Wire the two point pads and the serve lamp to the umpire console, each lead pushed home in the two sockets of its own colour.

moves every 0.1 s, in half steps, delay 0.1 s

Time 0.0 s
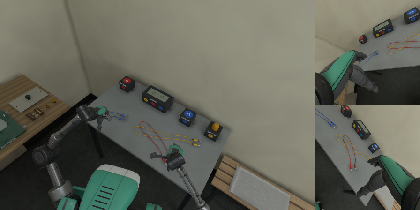C549 R533735363500600499519501598096t515488623i521606624m504606625r487607622l472604602e570727277 L438716406500600500481500402096t515512623i521394624m504394625r487393622l472396602e376726361

hold
R499492498 L499492496
R498478494502500499500e495478489 L498478494502500499500e510496514
R498462492e492454479 L499460490e515486519
R497446490e491436475 L499444490502500499500e516472514
R498440492502500499500e488430480 L498438492e518460504
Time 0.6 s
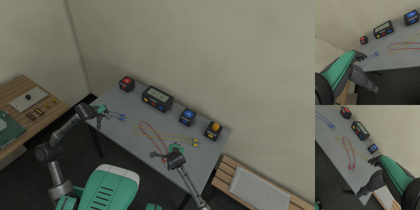C549 R533728362501600500519500598096t515488623i521606624m504606625r487607622l472604602e569720274 L438708405501600502481502402096t515512623i521394624m504394625r487393622l472396602e379723363

R499444498e489432482 L499444498e514458498
R501452502e491436484 L501454502e507458496
R501458502e494438485 L501460502e502460493
R500456500e494438485 L501456502e504458493
R500456500500500500500e494438487 L500456500e504458493
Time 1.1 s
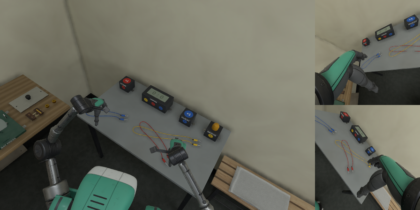C549 R532715362501600501519499598096t515488623i521606624m504606625r487607622l472604602e566703270 L438696404500600501481501402096t515512623i521394624m504394625r487393622l472396602e382712362

R501458502e493438489 L500458500e504460493
R501460504e493440489 L501462504e504462493
R501462504e493442491 L502462506e507464494
R501464504498500501500e496444493 L502464506e507464494
R501472504e498446494 L502474506498500501500e501470496
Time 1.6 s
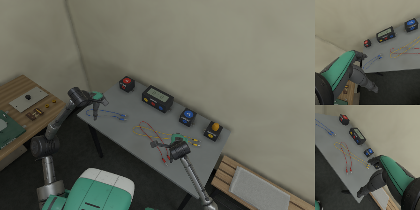C549 R533705362501600500519500598096t515488623i521606624m504606625r487607622l472604602e565688267 L438686405500600501481501402096t515512623i521394624m504394625r487393622l472396602e383702360

R502486506e501464498 L502490506e498482499
R502498506
R501506504 L499506504
hold
hold
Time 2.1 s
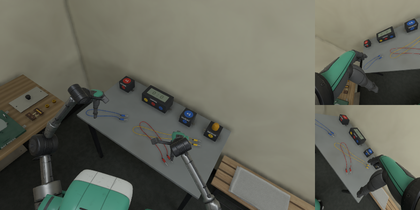C549 R533704364501600499519501598096t515488623i521606624m504606625r487607622l472604602e565684267 L438685407500600500482500402096t515512623i521394624m504394625r487393622l472396602e383700360

hold
hold
Li499500500m500508500r500502501
Li497500500m500530494r500525500l501510505
Li495500500m501553474r501555484l504540505
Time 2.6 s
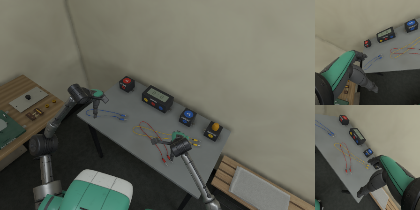C549 R533704363501600499519501598096t515488623i521606624m504606625r487607622l472604602e565684267 L438685406500600500482500402096t515512623i520394624m504405625r487400623l472397603e383700360

Li495500500m502552453r502560458l507562484
Lm502531457r502539446l506552457
Ll503525456
Ll500503472
Lm500500498l500500493
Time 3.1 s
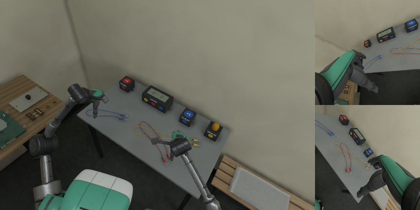C549 R533704363501600499519501598096t515488623i521606624m504606625r487607622l472604602e565684267 L438685406500600500482500402072t515512623i515395624m506457575r490460567l478461564e383700360

Lr500500499l501500498
Rm500498500 Ll501500498
Ri498500500m500481499r500489501l500498501 Ll501500498
Ri496500500m500456485r500458494l502476507
Ri495500500m502444462r502436467l506446496 Ll500500499
Rm502458456r503448447l507439468
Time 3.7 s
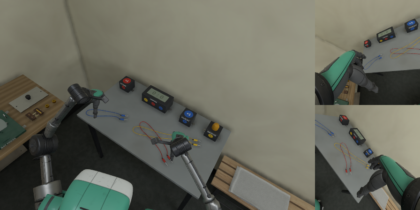C549 R533704363501600499519501598081t515488623i517606624m504562610r488563614l474578609e565684267 L438685406500600500482500402072t515512623i515395624m506456575r490460566l479462560e383700360

Ri498500500m502482468r502476456l504462454
Rl502488463
Rm500499494l500500483
Rm500500496r500501495l501500494
Rt500503501i500497501 Lt500497501i500509502
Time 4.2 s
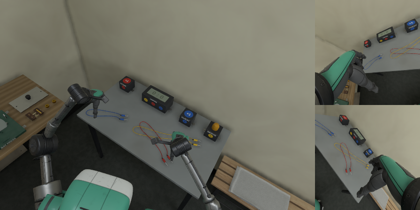C549 R533704363501600499519501598072t515488623i516605624m506544576r490540569l478539560e565684267 L438685406500600500482500402072t515512623i515395624m506456575r490460566l479461560e383700360

R499500498t500509501i500491501 L500500500t500491502i500514502
R499502498t500511501i500489501m500500499 L500502500t500489501i500516497e495498497
R500502500t500511500i500488499 Lt500488501i500512493e495498497
Rt500509498i499487491 L499500498t500491498i500511486
Rt500511492i500486484 Lt500491493i501511486
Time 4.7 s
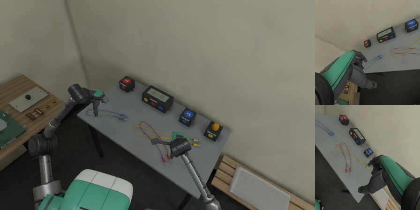C549 R533704363501600499519501598049t515502624i515588623m506544574r490540566l479539559e565684267 L438685406500600500482500402046t515498625i515417618m506456575r490460566l479461560e382700359

Rt501514483i501489484 Lt500489485i501510490
Ri501491491 Lt500489484i501510495
Rt500509489i501490497 Lt500490488i501509499
Rt500510496i501489500 Lt501489495i501505500
Rt501510499i501495500 Lt501490498i500504500
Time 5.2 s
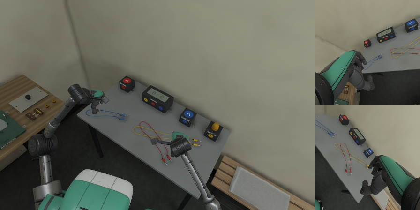C549 R533704363501600499519501598022t516519607i517570608m506544574r490540566l479539559e565684267 L438685406500600500482500402022t516481607i517432608m506456575r490460566l479461560e382700359

Rt500505500i500499500 Lt501496499i501503499m500500499r500500499
Rt500504498i501494497m500500499r500500498l500500499 Lt501493497i502510495m500500497r500500498l500499498
Rt499495500i500498500m501500500r500500499l500501500 Lt500501500i500501500m500500499r501500500l500499500
Rt501500500m500500501r501500500l500500501 Lt500498501m500500501
Rt500502500i500498500m500500501r500500501l500500501 Lt500498500i500500501m500500501r500499500l501500500
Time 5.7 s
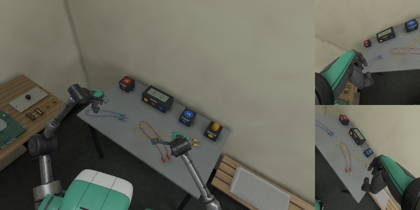C549 R533704363501600499519501598017t516523606i517566608m507544574r490540565l479539559e565684267 L438685406500600500482500402013t517474606i518436607m506457573r490460566l478461559e382700359

Rt501500500i500501500 Lt500500501i499498501m500500501r499500500l501500500 B502501499
Rt500502500i500499500 Lt501499500 B505504496
Rt501502501i500501501 B510508493
Rt500503500 Lt500499500i500499500 B516512489
Ri500501500 B521516487
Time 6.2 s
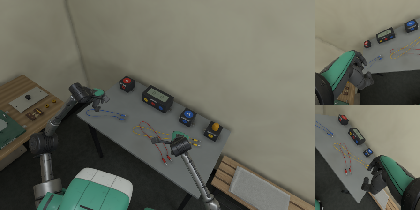C549 R533704365501600500521500598012t517527607i518565608m506544574r490540566l479539560e563684269 L439685410500600501480501402012t518472606i517434608m506457574r490460566l479461559e382700365

B525519483
B529522481
B533524478
B536527476
B539529474
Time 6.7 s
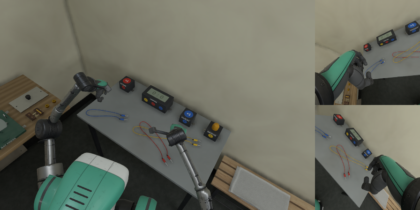C549 R531704377501600499528500596012t517528606i518566608m506544574r490540566l479539560e555684279 L441685428500600501473501404012t517472606i517434608m506457574r490460566l479461559e381700386

B542531472
B544532471
B545533470
B545533470
B545533470
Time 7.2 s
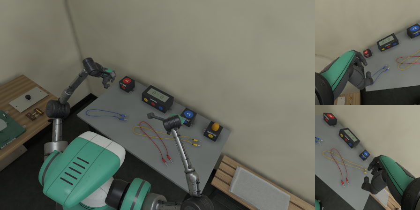C549 R531704393500600499537500593012t517528606i518566608m506544574r490540566l479539560e545684293 L446685453500600500464500407012t517472606i517434608m506457574r490460566l479461559e382700418

B545533471
B544532471
B542531472
B539529473
B537527476
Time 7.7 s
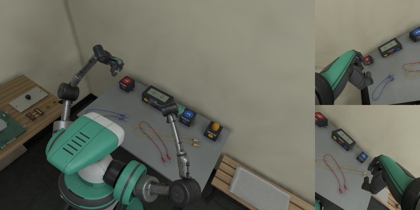C549 R532704410500600499546501589012t517528606i518566608m506544574r490540566l479539560e536684308 L454685478500600500454500411012t517472606i517434608m506457574r490460566l479461559e387700449

B534525478
B530522480
B525519482
B521516486
B516513489
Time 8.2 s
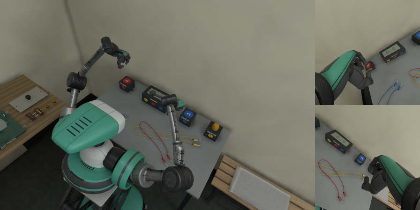C549 R534704421500600499552501585012t517528606i518566608m506544574r490540566l479539560e531684319 L461685494500600500449500414012t517472606i517434608m506457574r490460566l479461559e392700469

B512509492
B507505495
hold
hold
hold
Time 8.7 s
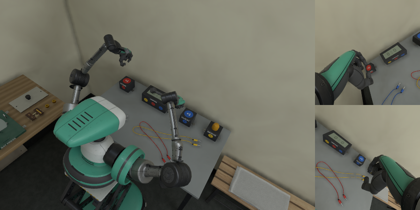C549 R535704423500600499553501585012t517528606i518566608m506544574r490540566l479539560e530684322 L462685497500600500447500415012t517472606i517434608m506457574r490460566l479461559e393700474

hold
hold
hold
hold
hold
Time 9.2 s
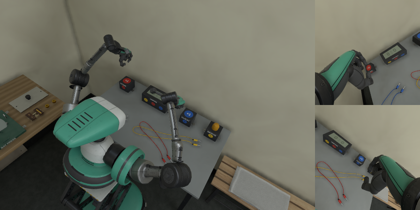C549 R535704423500600499553501585012t517528606i518566608m506544574r490540566l479539560e530684322 L462685497500600500447500415012t517472606i517434608m506457574r490460566l479461559e393700474

E500501
E497516
E492544
E486579
E480609
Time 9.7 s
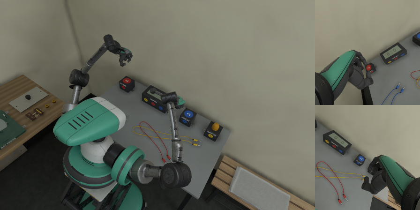C549 R535704423500600499553501585012t517528606i518566608m506544574r490540566l479539560e530684322 L462685497500600500447500415012t517472606i517434608m506457574r490460566l479461559e393700474

E478624
E478621
E482599
E489564
hold
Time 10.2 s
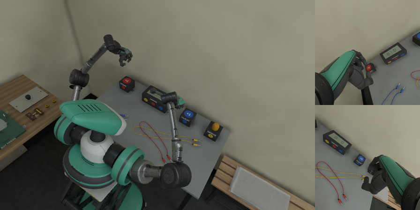C549 R535704423500600499553501585012t517528606i518566608m506544574r490540566l479539560e530684322 L462685497500600500447500415012t517472606i517434608m506457574r490460566l479461559e393700474

hold
hold
hold
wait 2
L507510487e492500500
L516524473499502499500e484502501
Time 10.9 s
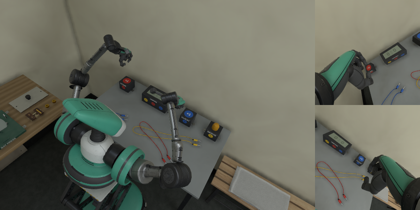C549 R535704423500600499553501585012t517528606i518566608m506544574r490540566l479539560e530684322 L463686496500600500447500415012t517472606i517434608m506457574r490460566l479461559e392700474

L525540457500504497500e476500501
L532552447499506496500e473502501
L539562434499508496500e472494497
L544568427496508496500e482498498
L545570423497508494500e497506503
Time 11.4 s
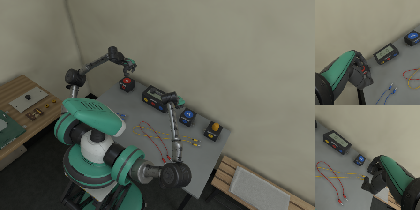C549 R535704423500600499553501585012t517528606i518566608m506544574r490540566l479539560e530684322 L472699482503600500443501418012t517472606i517434608m506457574r490460566l479461559e387699473

L548572423497508494500e511516509
L548574423497508494500e521520510
L547572424496510496500e527516508
L547572424496510496500
L547570424496508496500
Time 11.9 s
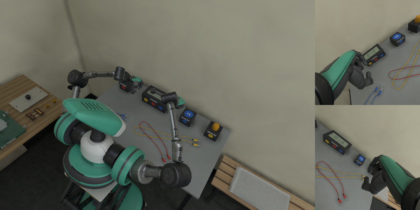C549 R535704423500600499553501585012t517528606i518566608m506544574r490540566l479539560e530684322 L484717463507600497437502423012t517472606i517434608m506457574r490460566l479461559e392703475

L547574424497508494500
L547572424497508494500
L547572424497508494500
L547572424496508496500
L547572424496508496500
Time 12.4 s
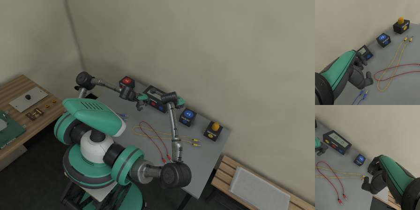C549 R535704423500600499553501585012t517528606i518566608m506544574r490540566l479539560e530684322 L496736444511599494432503427012t517472606i517434608m506457574r490460566l479461559e404708476

L547572424496508496500
L547572424497508494500
L547572424497508494500
L547572424497508494500
L547572424497508494500
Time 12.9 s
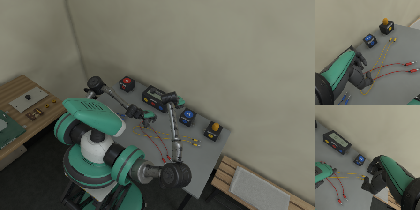C549 R535704423500600499553501585012t517528606i518566608m506544574r490540566l479539560e530684322 L508754425514599491427504432012t517472606i517434608m506457574r490460566l479461559e421714472

L547572424497508494500
L547572424496508496500
L547572424496508496500e561532463
L547572424496508496500e562528454
L545574429497508494500e556550457
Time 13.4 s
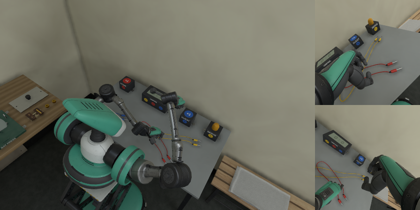C549 R535704423500600499553501585012t517528606i518566608m506544574r490540566l479539560e530684322 L520773406517598487423505437012t517472606i517434608m506457574r490460566l479461559e438722462

L542578431497508494500e549588458
L536588440497508494500e535620464
L531592451496508496500e519628465
L520588469496506496500e501618472
L510572485497504497500e489596480
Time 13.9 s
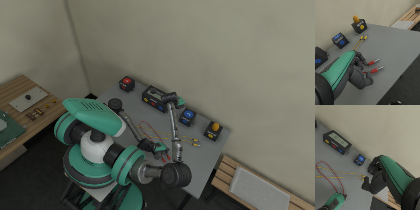C549 R535704423500600499553501585012t517528606i518566608m506544574r490540566l479539560e530684322 L529794392519597483418505442012t517472606i517434608m506457574r490460566l479461559e446748453

L504548496500502497500e485566487
L500530500e487544493
L501512501e490528496
L499508501e493522498
Le496512499
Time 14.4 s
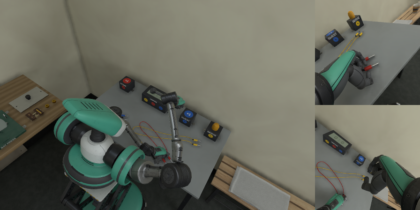C549 R535704423500600499553501585012t517528606i518566608m506544574r490540566l479539560e530684322 L530802391519596482418506443012t517472606i517434608m506457574r490460566l479461559e443759450

L500500500
hold
hold
hold
L504504507499502499500t500499500i500501500
L507512513t501494498i501505498m500500498r500499499l500500499e489518503
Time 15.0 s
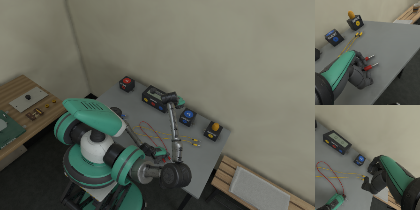C549 R535704423500600499553501585012t517528606i518566608m506544574r490540566l479539560e530684322 L530802391519596482418506443012t517472606i517434608m506457574r490460566l479461559e443760450

L507518513t500499500i500501500m500499500r501500500l500501500e487526498
L504520507500502500500t501494498i501505498m500500498r500500498l500500499e489528494
L503514503t500501501i500501501m500500501r500500501l500500501e490524493
L500510500t500498501i500504501e492522494
Lt500499501i500503501e496512496
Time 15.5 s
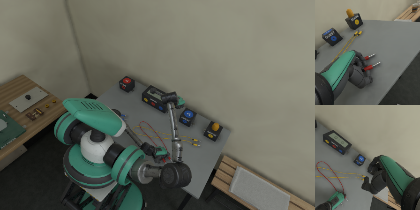C549 R535704423500600499553500585012t517528606i518566608m506544574r490540566l479539560e530684322 L531806393520596482417506445005t518468606i518438607m506457573r490460565l478461559e440766449

Lt500497500i501505500
Lt500497500i501505500
Lt500497498i501504498r500500499l501500499
Lt501488493i502511492m500500497r500500497l501500498
Lt503480488i504518487l501500497
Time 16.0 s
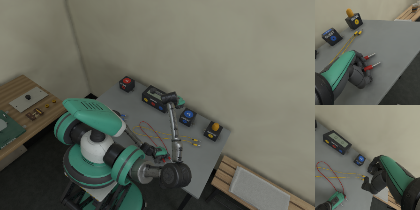C549 R535704423500600499553500585012t517528606i518566608m506544574r490540566l479539560e530684322 L531806393520596482417506445002t518466606i519442608m506457574r490460566l479461559e440767449

L500494500t503480488i504518487m500500497r500500497
L500486500t502480488i504519488m500500497r500500497l501500497
L499474499t502480488m500500497r500500497
L499464499t502482490i504518489m500500497r500500497l500500498
L500460500t502486493i503515492m500500497r500500497l500500498
